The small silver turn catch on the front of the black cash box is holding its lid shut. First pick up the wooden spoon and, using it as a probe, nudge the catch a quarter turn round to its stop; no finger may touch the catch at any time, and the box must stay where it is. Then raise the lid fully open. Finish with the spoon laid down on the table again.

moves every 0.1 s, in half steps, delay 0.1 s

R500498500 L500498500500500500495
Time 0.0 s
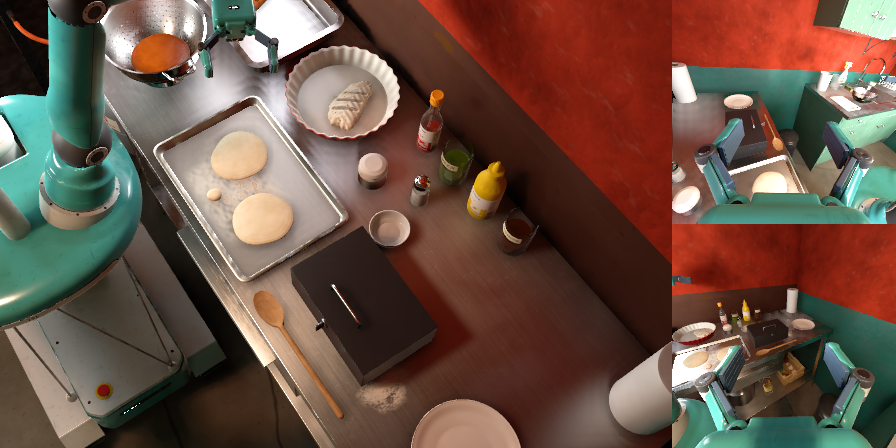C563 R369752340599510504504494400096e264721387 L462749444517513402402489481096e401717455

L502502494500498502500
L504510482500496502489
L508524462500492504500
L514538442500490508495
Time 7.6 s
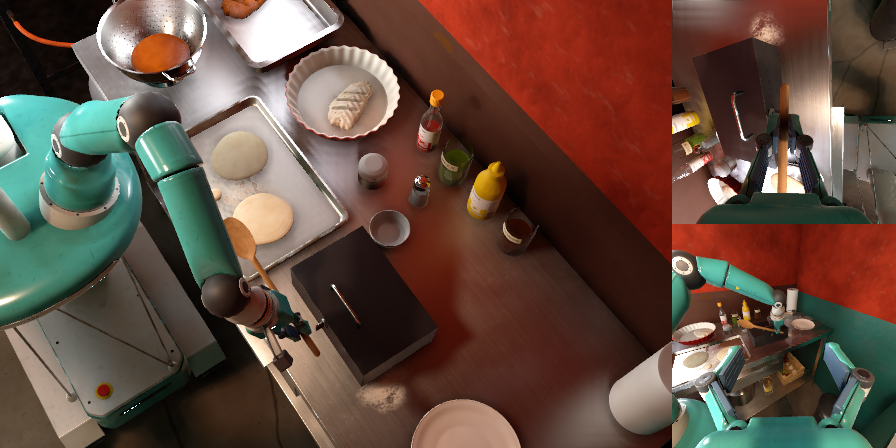C563 R369752340599510504504494400096e264721387 L484814355543590508416543466011e429737410

L494482552536500502500
L498488544532500502500
L502498534526500502500
L504506522516498500500
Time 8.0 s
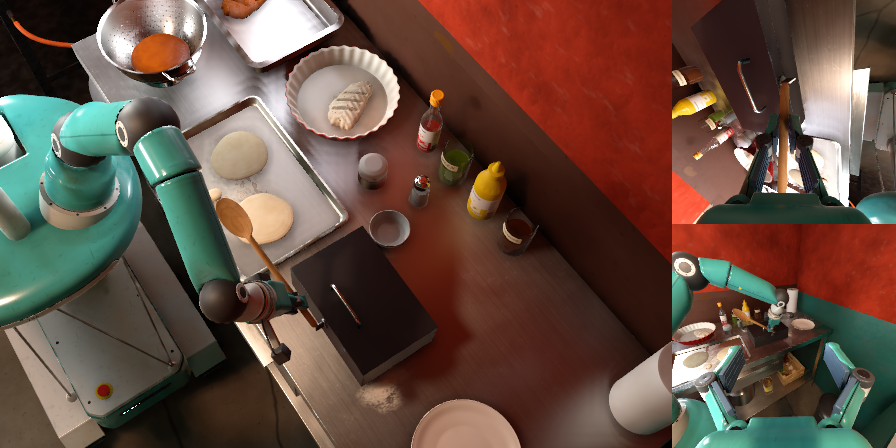C563 R369752340599510504504494400096e264721387 L483811365542586530416549478011e429737408

L504508510508498500500
L502504504
hold
hold
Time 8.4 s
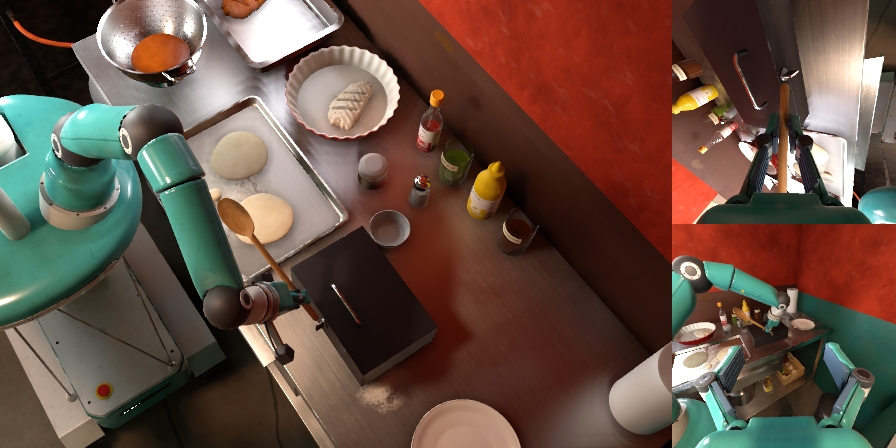C563 R369752340599510504504494400096e264721387 L484813367541584535416550480011e430739407

hold
L502502502
L504506500
L504506498
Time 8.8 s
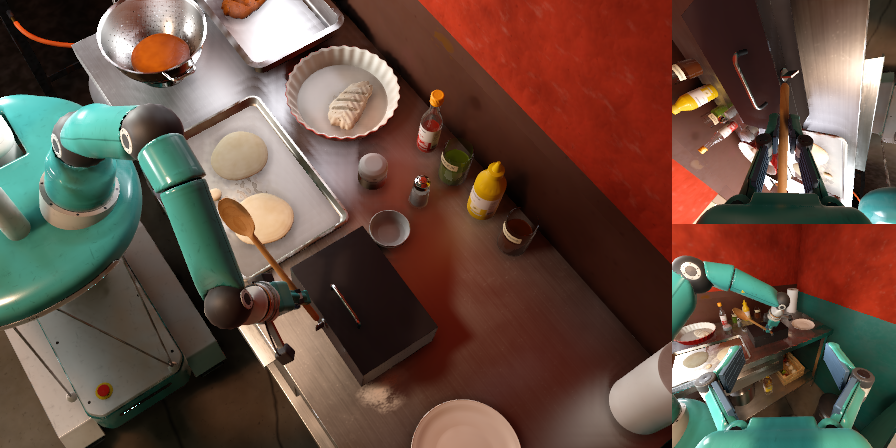C563 R369752340599510504504494400096e264721387 L484814367541584535416550480011e430739407

L504504494
L504504492
L504502492
L506504490
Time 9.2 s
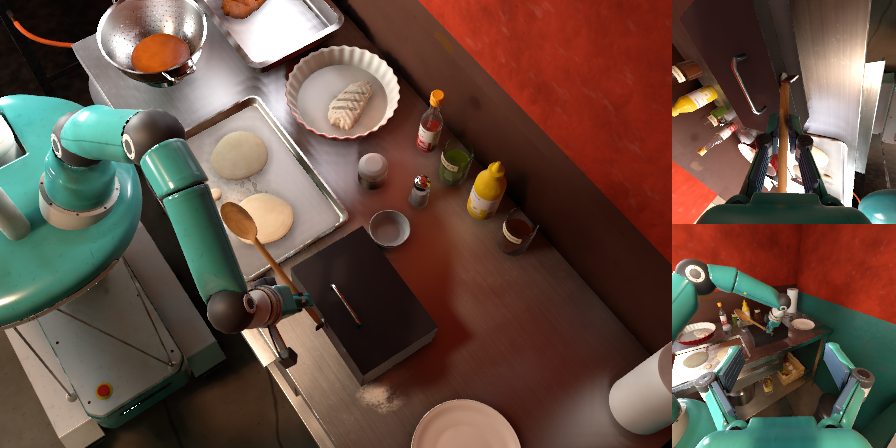C563 R368752340599510504504494400096e264721387 L485815366541584536416550480011e431741405

L508506490
L506506490
L506504490
L504504494
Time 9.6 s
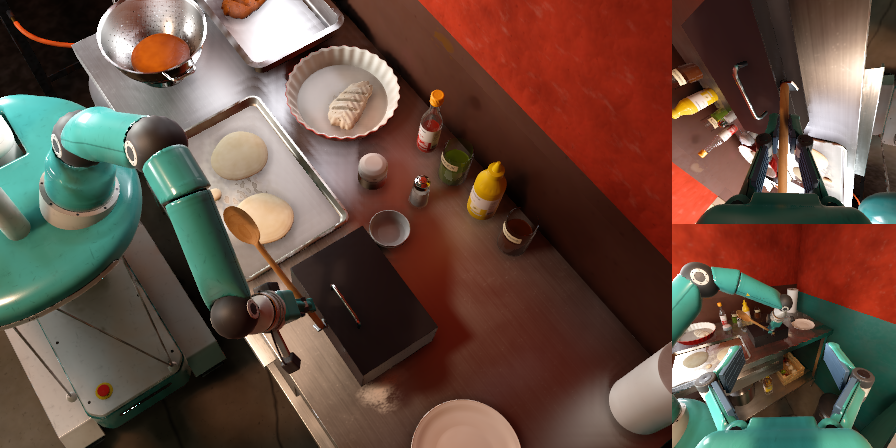C563 R369752340599510504504494400096e264721387 L487816364541584536416550480011e432743404

L502506496
L500506498
L500506498
hold
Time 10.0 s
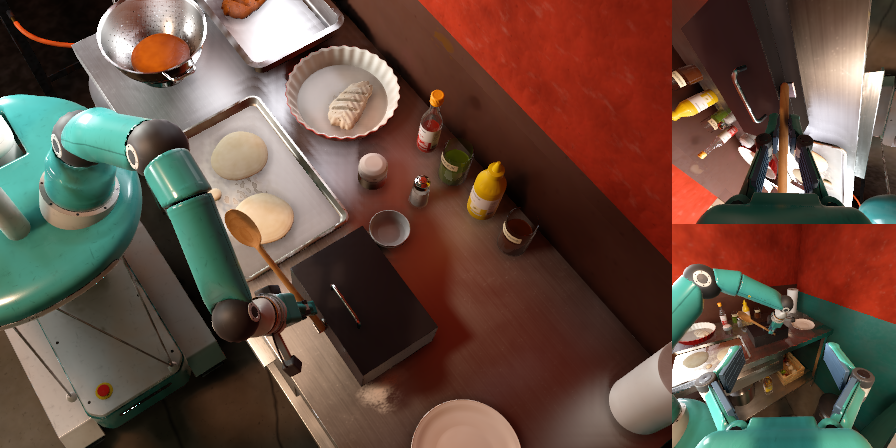C563 R369752340599510504504494400096e264721387 L487817363542584535416550480011e432744403

hold
hold
L500502500
L500504500
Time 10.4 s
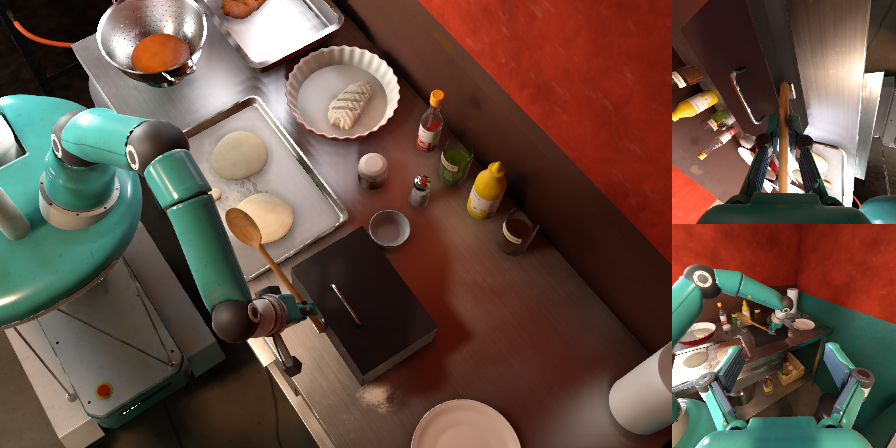C563 R369752340599510504504494400096e264721387 L487818363542584535416550480011e432744402

hold
hold
hold
hold
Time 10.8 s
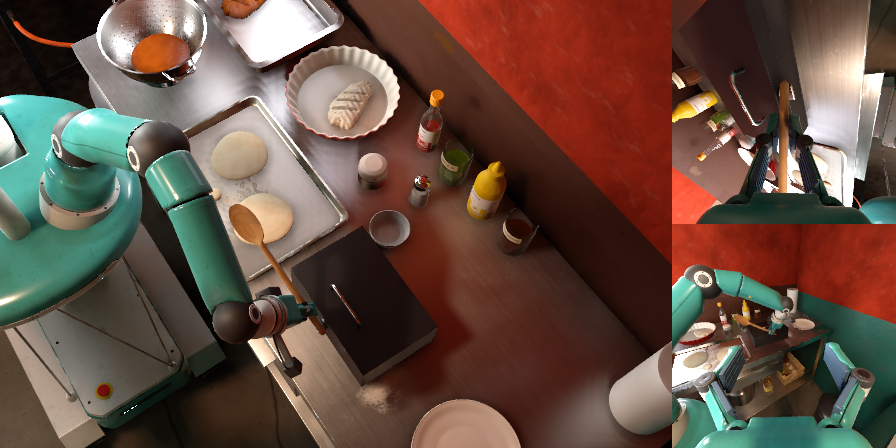C563 R369752340599510504504494400096e264721387 L487818363542584535416550480011e432744402

L496492500
L492486496498500500500
L490480486492500500500
L490480476486500500500
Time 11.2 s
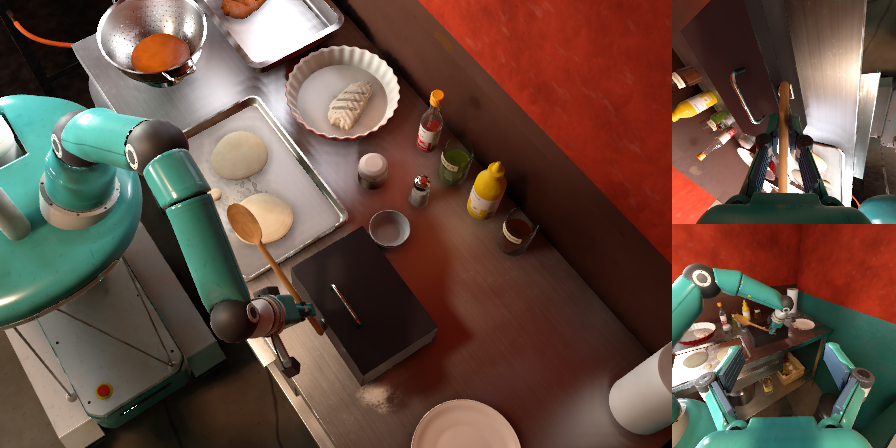C563 R369752340599510504504494400096e264721387 L486817362541584534416550480011e432744403

L494490464476498500500
L500502456468498500500
L504508454466498500500
L506512454464498500500
